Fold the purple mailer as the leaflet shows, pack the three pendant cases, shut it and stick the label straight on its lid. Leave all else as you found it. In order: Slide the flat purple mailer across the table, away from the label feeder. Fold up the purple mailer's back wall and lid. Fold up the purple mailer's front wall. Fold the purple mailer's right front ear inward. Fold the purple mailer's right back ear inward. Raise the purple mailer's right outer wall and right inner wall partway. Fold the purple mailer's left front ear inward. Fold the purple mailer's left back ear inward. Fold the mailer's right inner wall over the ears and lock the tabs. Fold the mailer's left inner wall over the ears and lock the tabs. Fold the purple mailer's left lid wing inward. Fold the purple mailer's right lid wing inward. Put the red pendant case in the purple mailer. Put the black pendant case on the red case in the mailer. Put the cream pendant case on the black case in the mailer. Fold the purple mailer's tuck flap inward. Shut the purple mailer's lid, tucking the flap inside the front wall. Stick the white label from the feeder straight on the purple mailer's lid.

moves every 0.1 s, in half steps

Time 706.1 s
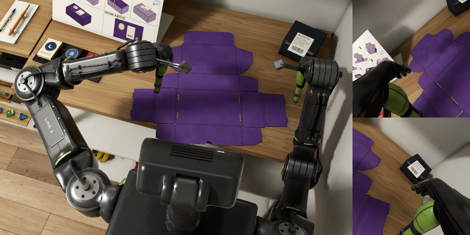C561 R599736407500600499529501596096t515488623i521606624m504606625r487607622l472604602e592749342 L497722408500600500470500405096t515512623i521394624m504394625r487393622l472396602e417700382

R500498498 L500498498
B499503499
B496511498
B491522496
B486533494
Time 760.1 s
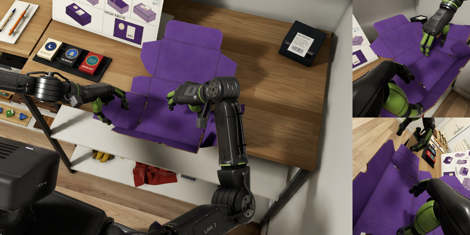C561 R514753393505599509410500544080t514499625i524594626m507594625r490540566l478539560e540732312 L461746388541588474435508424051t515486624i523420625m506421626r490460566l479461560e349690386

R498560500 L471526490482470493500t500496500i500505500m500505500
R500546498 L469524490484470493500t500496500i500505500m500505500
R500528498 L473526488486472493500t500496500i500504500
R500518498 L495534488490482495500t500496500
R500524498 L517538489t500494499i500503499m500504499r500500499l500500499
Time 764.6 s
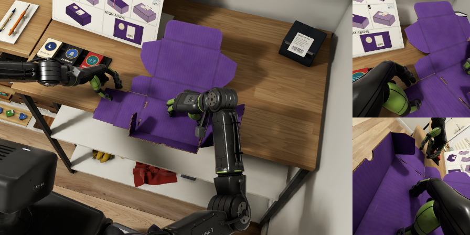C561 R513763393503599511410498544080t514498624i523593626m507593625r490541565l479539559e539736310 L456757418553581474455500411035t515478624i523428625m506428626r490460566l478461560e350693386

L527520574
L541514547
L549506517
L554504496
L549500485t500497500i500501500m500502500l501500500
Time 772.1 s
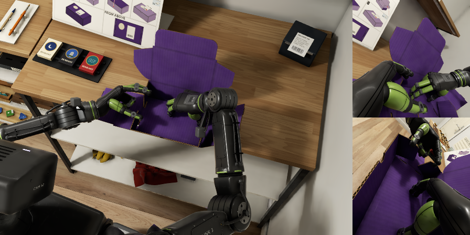C561 R513763393504599511410498544080t514498624i523594626m507593625r490541565l479539559e539736310 L481746395594517472470512405072t521492628i523407627m507404626r490460560l479460555e356748362

L501508508t494499499m499501500l500500498
L501510508500500500500t494499499i500501500m499502500r500499497l500499498
L501510508t494499499i500502500m499503500l500499498
L503510508502500502500t494499499i500503500m499503500
Lt494499499m499503499r500499499l500499498
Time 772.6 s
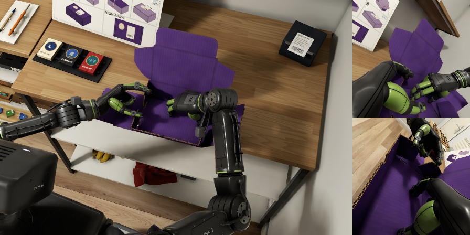C561 R513763393504599511410498544080t514498624i523594626m507593625r490541565l479539559e539736310 L481746396594517472469513406065t521488626i523410627m508407626r490459557l478459552e356747363

L504512506500500500500t495498499i500503499m499503499
L501512508500500500500t495498499i500504499m499504499r500499499
L501512508t495496499i500505499m498506500r500499499
L501514508t495494498i500508499m498509500r500498499
L504514506500500502500t495492498i500509499m498510500
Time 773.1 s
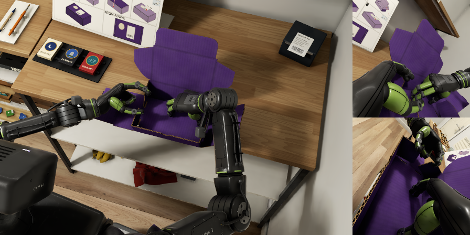C561 R513763393504599511410498544080t514498624i523594626m507593625r490541565l479539559e539736310 L482746397594517472469514406048t520480624i523418625m508416625r490457556l478459551e357747364

Lt495492498i500510499m498510499
L502512504t496493498i500508499m498509499
Lt496498500i500504500
Lt497504501i501499501m499502501
Lt497506501m499499501r499501501l501500501
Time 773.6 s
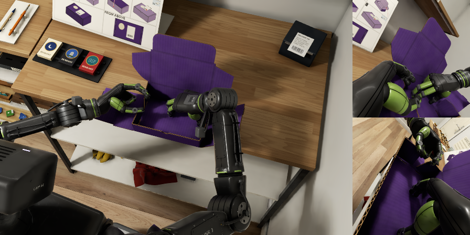C561 R513763393504599511410498544080t514498624i523594626m507593625r490541565l479539559e539736310 L482747397594517472469515406033t519474623i523426625m508425625r490457556l478459551e357747364

R500520498 Lt497508501i500497500m499498501r500501503l501501503
R500486498 L502512502i500498500r500502504l501501504
R500446496t501504501i501498500m500497500 L502516500t496507501m499498500r500501504
R507410490498498500500t501508501i500495500m500495500r500500499l500500499 L500518496i500499500r500501503l500501503
R515404481496494502500t501513501i500493500m500492500r500500497l500500498 L496520494498498502500t495506500m498498500r500501503
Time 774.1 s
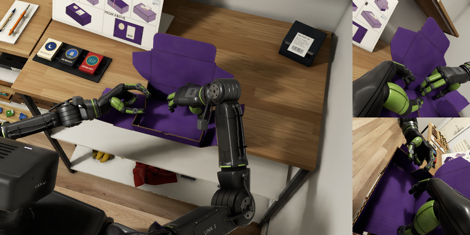C561 R514750391504600509410500543071t515504625i524591626m507590625r490541564l479539558e540732312 L482747397594517472469515406039t521477624i523423625m508423625r490459561l479460555e357747363

R526412476494492502500t500501500i500501500m500499500r500499501l500500501 Li500499500l500501502
R538422475494492502500t500507500i500497500m500495500r499500500l500501500 Lr500500502l501500502
R556440472494492502500t500496499i500502500m500501500r500500503l500500502 Lr500500502
R570454469492490503500t500504500i500497500m500496500r500500501e531452490
R578462467492488503500t500498500i500497500m499500500e537440485 Lt492507501l500500501
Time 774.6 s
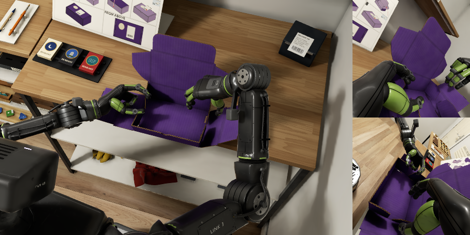C561 R529733384501600503406500535063t515509625i524588626m507585625r490540566l479539559e547720313 L482747397595517472469515406040t523477624i523422625m508423625r490459564l479460558e357748363

R576464469492490501500t500506500i500498500m500496500e533438482
R545476481t500498500i500498500m500501500
Rt500504500m500498500
R498500500500500500500t500497500m500502500 Lr500500501
hold
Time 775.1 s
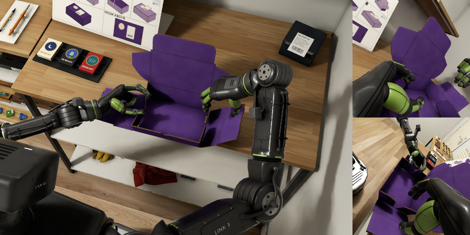C561 R537729380500600500405500531060t515510625i524586626m506585625r490540566l479539560e551712310 L482747397595517472469515406041t523478624i523422625m508423625r490460565l479461558e357748363

hold
hold
L498518500500500502500
L496518500t492501500i500504500m498504500r500500501l500500501
L496518500500498502500t492497500i500502500m498502500
L496518500502498502500t493492498i500505499m498504499r500500498l500500499
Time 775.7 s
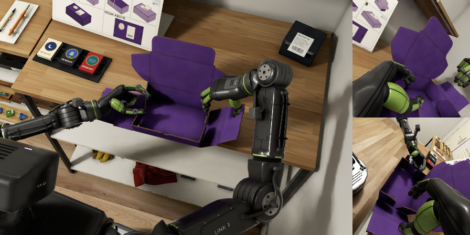C561 R537730380500600500405500532062t515508625i524586626m506586625r490540566l479539560e551712310 L482747397595517472470516406034t523474624i523425625m508426625r490460566l479461559e357748362

Lt493489498i500506499m498505499r500500497l501500497
L496516500500500500500t494491498i500506499m498506499
L496514500500500500500t495495499i500505500r500500497l501499498
Lt496497500i500504500m499503500r500500497l500500498
L498512502500500502500i500504500m499503500l500500498
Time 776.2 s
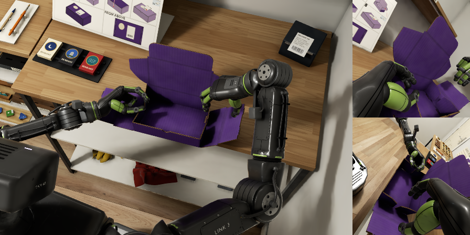C561 R537730380500600500405500532062t515508625i524586626m506586625r490540566l479539560e551712310 L482748396595517472469518406013t520461621i523433625m507433623r490460561l479460555e357749361

Lt496498500i500504499m499503500r500500497l500500498
Li500504499m499503500l500499498
Lr500499497l500499498
Lt497503501i500501500l500499498
L498508500t497506502i500499501m499499501
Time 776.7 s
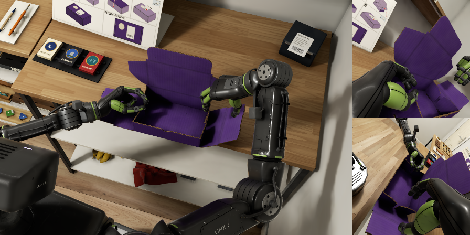C561 R537730380500600500405500532062t515508625i524586626m506586625r490540566l479539560e551712310 L482748396594517472469518407006t518458621i523437624m507437623r490459557l479459552e357749361

Lt497507502r499499499
L500510504t497509502i500498501m499498501r499500501l500500501
L500510506t497514503i500496501m499495502r500500504l501502503
L499512508496500502500t496516503i500494501m499493502r500501508l500501504
L499514508t495515502m499492501l500501503
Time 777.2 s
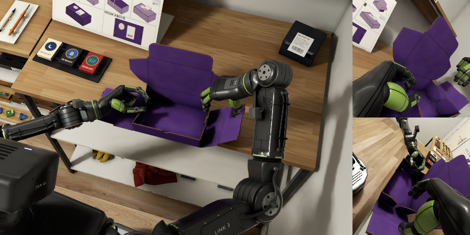C561 R537730380500600500405500532062t515508625i524586626m506586625r490540566l479539560e551712310 L482748397594516472469518407020t520467623i523432625m507434625r490460563l478460555e357749362

Lt494515502m499493501l500500502
L498518504t493514501m499494501r500500502l500500502
Lt491514501m498495501
Lt489514501l500500502
Lt488514501
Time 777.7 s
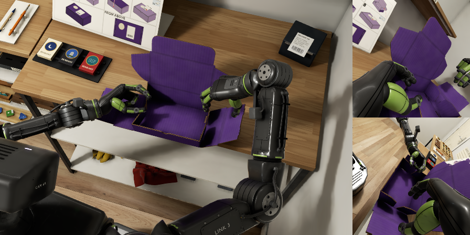C561 R537730380500600500405500532062t515508625i524586626m506586625r490540566l479539560e551712310 L483747397595516472469518407030t521474624i524430626m508428626r490460566l478460558e358748363

Lt487514501m497498500
Lt486513500l501500501
Lt485513500m497499500
Rm500499500 Lt484513499
R514496495498500498500t500502500m500498500e507488492 Lt483513499m497500500l500501501
R539496487496500494500t501512499i500495500m500494499r500500498l500500498e515472487 Lt482514499
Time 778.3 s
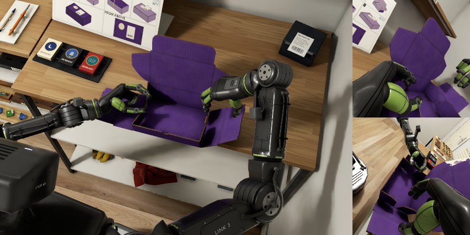C561 R539730380501600500405501532062t515508625i524586626m506585625r490540566l479539560e552711310 L483747398595516472469518407031t519475624i524430626m506428625r490460566l479461559e358748363

R555494482497500492500t500503500i500497500m500496500r500500501l501500500e515470487 Lt481514499m497500500
R562496480497500490500t500503500i500496500m500496500r500500501e513472489 Lt481514499m498500500
R559496482497500490500i500500499m500500501l500500501e509478491 Lt481515499
R559494482497500490500t500507499i500497499m500497499r500500499e507478490 Lt481515499
R559500482497500492500t500503500i500495500m500496500r499500500
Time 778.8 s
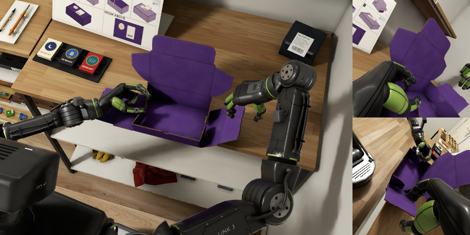C561 R555729375509600497406510531050t515515625i524581625m506580625r490540566l479539560e555704307 L483746398595516472469518407030t517475624i524430626m506429625r490460566l479461560e358748363

R564504480499500492500t500509499i500494500m500494499r500500499l500500499 Lt480516499
R560524480500500496500t501519496i499489499m500489498r500500497l501500497 Lt480516498m499500501
R555548482502500504500t500504500i500498500m500498500r501500500l501500500
R537572489503500510500t499493501i500502500m500503501r500500501 Lt480517498
R512586497505500512500 Lt480518498
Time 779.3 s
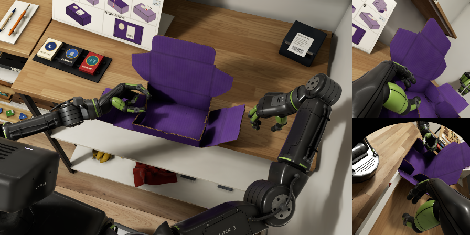C561 R571739371508600497406508532034t515525624i523574625m506573625r490540565l479539559e556704306 L483747398595516472469517407029t516474624i524430626m506430626r490460566l479461560e358748363

R486564503507498517500l500500501 Lt480519498m499499500
R463518509508498525500t500497500
R451486515510500531500 Lt480520498
R449480514512500533500
R453482511512500535500t500498500i500502500m500502500 Lt479521497
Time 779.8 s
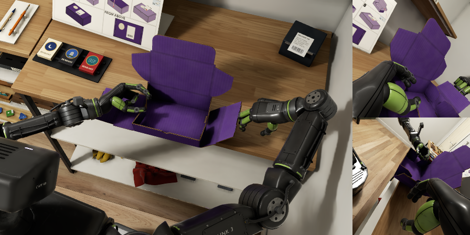C561 R561745373483598505406483531044t515517624i523576625m506576625r490540566l479539560e554711306 L483746398595516472469517406029t516474624i524430626m506430626r490460566l479461560e358748363

R457484511512500535500m500503500
R459486513512500535500m500502500 Lt479521497m499498500
R455488513512500535500 Lt479521497
R451488513514500535500t500497500i500502500m500502500e492528497 Lt479521497
R451490513514500535500e490530495 Lt479522497m498499500
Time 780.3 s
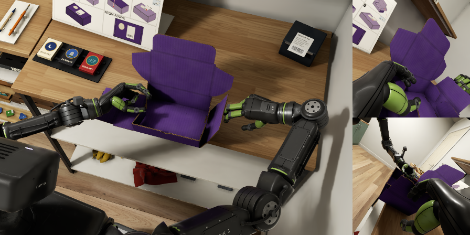C561 R548742377452586516418450527048t514515624i523578625m506578625r490540566l479539560e551718307 L483746398595516472469517406031t515475624i524430626m506429625r490460566l479461560e358748363

R453492513512500535500m500503500
R457494513512500535500
R457496513510500529500t501497500i500503500m500505500
R453502515505500516500t501499500i500501500m500503500
R449510514500500500500t500496500i500505500m500507500
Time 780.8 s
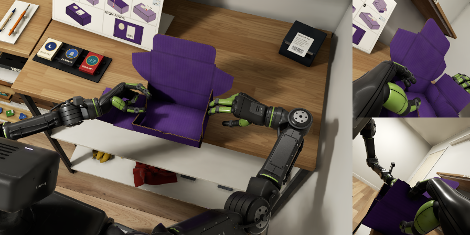C561 R536740381431569523435427522055t515512624i524581625m506583625r490540566l479539560e547727307 L483746398595516472469517406032t515476624i524430626m506429625r490460566l479461560e358748363

R447516514495500486500t500497500 Lt479522497m499499500
R455520511492500475500m500503500
R465518510488500469500i500503500m500501500 Lt479522496
R473516508488500465500i500501500
R479514507489500463500t500502500i500498500 Lm499499500
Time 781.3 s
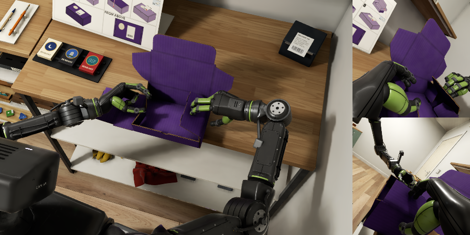C561 R526746384448584517420446526062t515509624i524586625m506586625r490540566l479539560e547728304 L483746398595516472469517406032t515477624i524430626m506430625r490460566l479461560e358748363

R484514505489500463500t500503500m500499500e512480497 Lt489515499i500501500m499500500
R488512503488500465500t500510499i500494500m500496500r500500499l500500498 Lt497501500i500503499m500502499r500500499l500499499
R488514501486500465500t501519498i500491500m500491500r500500497 Lt499494499i500505499m500505499r500500497l501500497
R490514501486500465500t502528495i499485499m500486498l501500497 Lt498492498i499505498m499507498l501499497
R492516501487500463500t501517497i499488499m500489499r500500497l501501497 Li500503499m498506499r500500497
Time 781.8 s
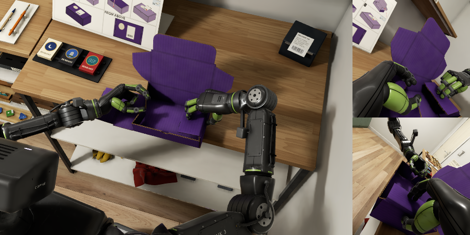C561 R524750384479598507407478530040t515523623i523577625m506579624r490540563l479539557e549723306 L482747398594516472469518407023t519470623i523435624m509430625r490460564l479461557e358748363

R494516502489500463500t500494501i500501500m500501501r500500503l500500502 Lt496500500i500499500m498504499r500500497l501500497
R492518501488500465500t500497501i501502500m500503501r500500503 L498518502t497504501i500497501m498503500l500500498
R492522501486500467500t500499500r500501500l500500501 Lt497506502i500497501m498502500r500500497l500500498
R496518502488500469500t500505499i500498500m500498500r500500497l500501498 Lt497507502i500497501r500499498l500499499
R502518500490500473500r500500497 Lm497501500r500499500
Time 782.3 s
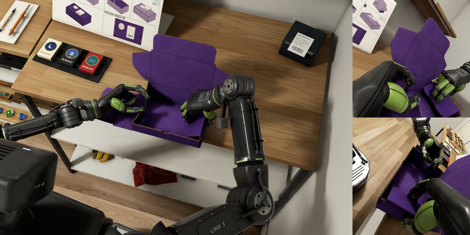C561 R524752384510599497406511531042t515520624i524577625m506579624r490540563l479539558e549719310 L482748398595516472469518407023t519469623i523433625m509430625r490460560l479460554e358748363

R506522498492500477500r500500498 Lt496507501r500499501l500500501
R510526497491502479500r500501500 Lr500500502l500501502
R512528497491502481500 Li500499500m498501500r500500503l500501502
R514532495491500483500 Lt495507501l500500502
R518534495491500485500t501508499i499496501m500497501
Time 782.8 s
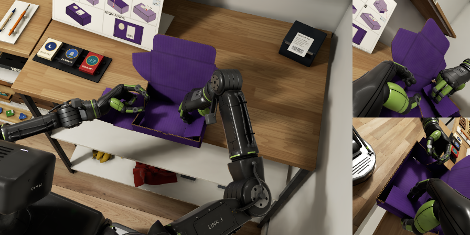C561 R523752384523597494408524530043t515519624i524577624m506578624r490541562l478540557e548717313 L482747397595516472469518407025t520469623i523431625m508429625r490459563l478461556e358748363

R521534493493500487500t501510499r500500499 Lr500500501l501500502
R524536494493502487500t501511498i499495500m500496500l501500499 Lr500501501
R524536494493502487500t501513498i499494500m500495500
R526536494 Lr500500501
R529534492496502494500t501514497i499492500m500493500l500500499
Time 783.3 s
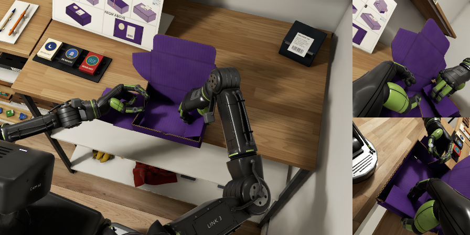C561 R524752384525596493408526530043t515521624i524578624m507579624r490541562l479540556e547717314 L482747397595516472469518407025t520469623i523431625m508429625r490460564l479461558e358748363

R531532492496502498500t501515497i499491500m500492500r499500499
R531532492496500498500t501516496i499490499
R531530492496502498500t501515496i499488499m499489499r500501499
R531528490496502498500t501515496m499488499r500501499l500500499 Lt495507501
R529528492496502496500t501515496i498486499m499486499
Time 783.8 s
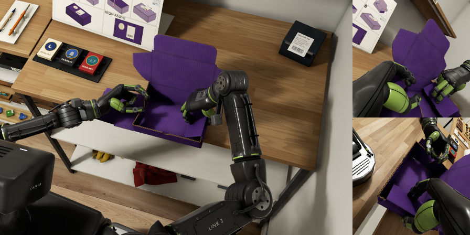C561 R526752384519598495407520530041t516525623i524580625m507582624r490541560l478540555e549717312 L482747397595516472469518407025t520470623i523431625m508429625r490459565l479461558e358748363

hold
Rt500508498i499489499m499490499
Rt500502500i499492499m499492500
Rt500501500m499493500r500500501l501500501
hold
Rr500499502l501500502
R521524493
R521518493
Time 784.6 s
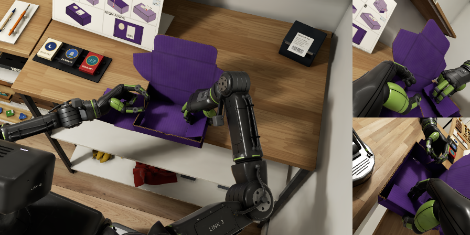C561 R526752384519598495407519530042t515524624i524581625m506583624r490541562l479540556e549717311 L482747397595516472469518407025t520470623i523431625m508430625r490459565l479461558e358748363

R520516495i499492500r500500501
R518516495
Rt501504499m500493500
Rt501505499i499492499m500492500
Rt501507499i499491499r500500499
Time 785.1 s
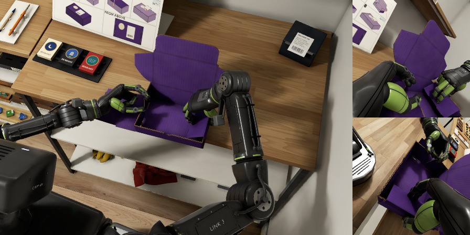C561 R527752384520598494407520530042t515524624i524580625m506582624r490541563l479540556e549717311 L482747397595516472469518407025t520470623i523431625m508430625r490459565l479461558e358748363

Rt501508499m500491500l500500499
Rt501509498i499491499
R512512495500502504500t501507499m500492500
R510508495503502516500t501500500i499495500m500494500r500500502l500500502
R506504494506500526500t500493500i500499500m500497500l500499503
R500498494508500531500t500491500i500501500l500499504 Li500502500m498502500
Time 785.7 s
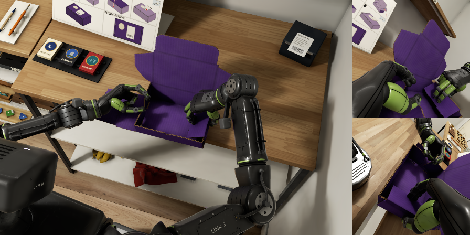C561 R527752383508600498405508531041t515522624i523577625m506580625r490541563l479540557e549719309 L482747397595516472469518407025t520471623i523431625m508431625r490459565l479461558e358748363

R498494496510500531500t500491500r500500502l500500502 Lt495502500i500504499m498503499
R496490498512500531500t500496500r500500502 L498520500t496499500i500507499m498506499r500500497l500500498
R494492500508500523500 Lt496495499i500507499m498506499
R496496500503500510500 L498518500498498504500t496496499i500507499m498505499l500500497
Rt500501501m500499501 L498516500500498502500t496496499i500505499m498503499r499500497
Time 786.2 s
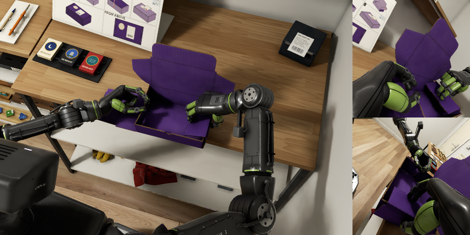C561 R526751383486599505406485531050t515514624i524579625m507579625r490541565l478539559e550723305 L483748397594517472469518407009t520464622i523439624m507440623r491460562l479461556e358749362

Lt496498500m499501500l501499498
Lr500500497l501499498
Rt500502500 Lt497502501i500499501m500497502r500499497l500499498
Lt497505502i500498501m499496502l500500498
Rt500503499 Lt497506502i500497501m499495502l500499498
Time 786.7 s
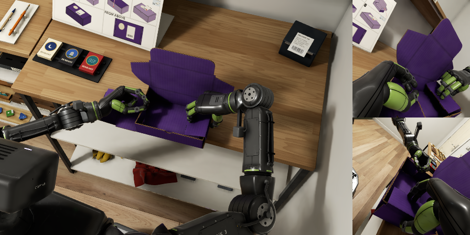C561 R525750383486599505406485531050t515514625i524579625m507579626r490541566l478539559e550723305 L482748397595517472469519407004t519461621i523441624m507443623r490459558l479459553e358750361

Lt497507502m499495502r500499500l500499500
Rm499500499 Lt497507502i500498500m500494502r500500502l500500502
Re504494498 Lt496507502i500498500r500500503l500501503
R498500500t501503500 Lt496507502r500501504l501501503
R498500500 L498514502t496507502
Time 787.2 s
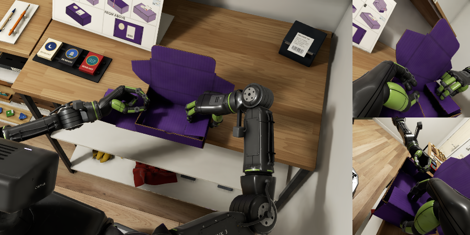C561 R525751383486599505406485531049t515515624i524579625m506579625r490541566l478539559e550722305 L483748397595517472469519407010t519463622i523437625m507440623r490459560l478460555e358750361

Lt496507502r500500503l501501502
Li500499501r500500502l500501502
Rm501499500 Lt496507501
Lm499496501r500500501
Lr500500501l500500501
Rt500501501 L500516502500500502500t496505501i500504499m499500501
